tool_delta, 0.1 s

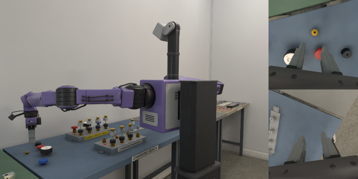R 273 224 1524, 0 100 0, 99 0 -16, 38. L -537 331 1028, 1 100 0, -43 0 90, 38. Base. Camera 405, 0 6 100, 100 0 0

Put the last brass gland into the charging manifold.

R500500500 L527499527500502495500 B500500500
